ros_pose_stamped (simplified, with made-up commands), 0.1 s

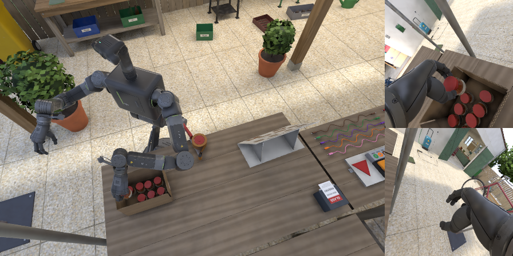R 470 -272 363, 24 3 -97, 96 14 24, 55, tips 15 12 124, 24 82 125, 6 82 125, -10 40 66, -21 39 59. L 493 175 254, 0 1 -100, -98 -22 0, 38, tips 15 -20 124, 24 -73 125, 6 -74 125, -10 -43 56, -22 -42 51. Base. Camera 575 666 1281, -47 -26 -84, -42 91 -5
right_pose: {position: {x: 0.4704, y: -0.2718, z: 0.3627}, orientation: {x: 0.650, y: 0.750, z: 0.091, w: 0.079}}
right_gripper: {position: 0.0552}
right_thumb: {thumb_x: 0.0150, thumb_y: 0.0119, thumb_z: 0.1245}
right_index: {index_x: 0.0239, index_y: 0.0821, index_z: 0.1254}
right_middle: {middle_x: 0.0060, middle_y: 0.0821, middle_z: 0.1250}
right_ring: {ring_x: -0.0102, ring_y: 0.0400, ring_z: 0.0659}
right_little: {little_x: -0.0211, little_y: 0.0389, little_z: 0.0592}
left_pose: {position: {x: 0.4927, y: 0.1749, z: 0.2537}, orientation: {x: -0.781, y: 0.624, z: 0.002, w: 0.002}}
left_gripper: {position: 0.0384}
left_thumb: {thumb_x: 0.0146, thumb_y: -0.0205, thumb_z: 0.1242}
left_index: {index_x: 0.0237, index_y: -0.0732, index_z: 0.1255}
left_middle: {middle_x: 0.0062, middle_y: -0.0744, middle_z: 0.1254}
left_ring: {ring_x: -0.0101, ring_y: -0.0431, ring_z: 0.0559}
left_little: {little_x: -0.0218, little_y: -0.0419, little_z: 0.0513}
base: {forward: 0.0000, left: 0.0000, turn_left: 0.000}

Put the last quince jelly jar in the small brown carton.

right_pose: {position: {x: 0.4702, y: -0.2710, z: 0.3631}, orientation: {x: 0.650, y: 0.750, z: 0.091, w: 0.080}}
right_thumb: {thumb_x: 0.0150, thumb_y: 0.0116, thumb_z: 0.1245}
right_index: {index_x: 0.0239, index_y: 0.0828, index_z: 0.1253}
right_middle: {middle_x: 0.0059, middle_y: 0.0820, middle_z: 0.1249}
right_ring: {ring_x: -0.0103, ring_y: 0.0399, ring_z: 0.0660}
right_little: {little_x: -0.0209, little_y: 0.0388, little_z: 0.0584}
left_pose: {position: {x: 0.5010, y: 0.1702, z: 0.2021}, orientation: {x: -0.781, y: 0.625, z: 0.001, w: 0.000}}
left_gripper: {position: 0.0238}
left_thumb: {thumb_x: 0.0155, thumb_y: -0.0396, thumb_z: 0.1201}
left_index: {index_x: 0.0225, index_y: -0.0636, index_z: 0.1231}
left_middle: {middle_x: 0.0063, middle_y: -0.0637, middle_z: 0.1219}
left_ring: {ring_x: -0.0104, ring_y: -0.0426, ring_z: 0.0561}
left_little: {little_x: -0.0212, little_y: -0.0410, little_z: 0.0521}
base: {forward: 0.0000, left: -0.0001, turn_left: 0.000}
